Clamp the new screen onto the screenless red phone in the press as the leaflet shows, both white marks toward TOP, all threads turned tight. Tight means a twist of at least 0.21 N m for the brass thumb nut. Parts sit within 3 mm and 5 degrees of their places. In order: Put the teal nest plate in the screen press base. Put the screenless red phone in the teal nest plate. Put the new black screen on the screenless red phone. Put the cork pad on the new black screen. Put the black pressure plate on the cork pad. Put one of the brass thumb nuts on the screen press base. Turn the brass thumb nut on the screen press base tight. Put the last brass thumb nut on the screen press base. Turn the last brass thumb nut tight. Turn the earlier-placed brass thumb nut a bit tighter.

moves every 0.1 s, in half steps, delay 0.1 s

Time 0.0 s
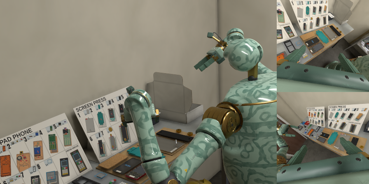C517 R556604663418556486495517598110e630614722 L489633587500564577600493505110e507661514

hold
R502494499 L502494499e502492496
R503482498e512478496 L502482499e508476487
R503466498e521460495 L503468498e512458479
R505454497501500502500e521450492 L505454497501500502500e511446477
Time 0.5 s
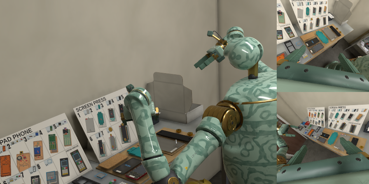C517 R556601663418556486495517598110e631612721 L489631587500564577600493505110e508659513

R503446498e517446490 L502446499e506438481
R500450500e516448491 L500448500e505442487
R500456500e514454492 L500454500e506446488
R501460502e513458493 L500460500e507452490
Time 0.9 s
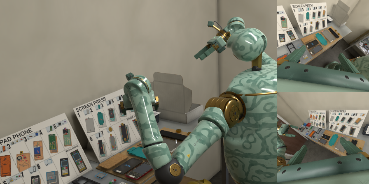C517 R557590662418556486495517598110e635601719 L489619587500564577600494505110e509646509

R501458502e513458493 L500460500e506452491
R500458500e510458493 L500458500e506452491
R500460500e510458493 L500460500e506452491
R500462500e511458495 L500462500e506454491
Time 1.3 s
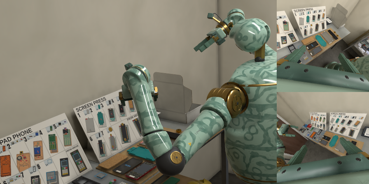C517 R557581663418556486495517598110e637591718 L489610587500563577600494505110e511635507

R498468501e511462495 L500466500e507458493
R498478501499500498500e510470497 L498476501e508466494
L498492501499500498500
R501500502
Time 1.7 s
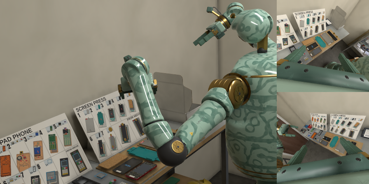C517 R556575663418556486495518598110e640583717 L489604587500564577600494505110e512626505

R500500503
hold
hold
B500499500
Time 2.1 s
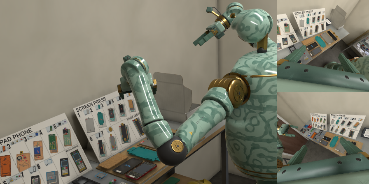C517 R556575663418556486495518598110e640583717 L489605587501564577600493505110e512625505

B503494501
B508485504
B514475506
B519465508
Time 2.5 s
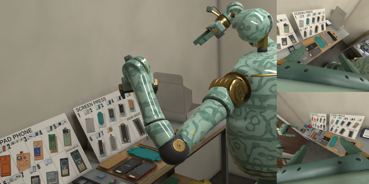C517 R557575666419556486495517598110e641583720 L490605590500564577600493506110e514625508

B523458510
B526452512
B528448513
B529446513
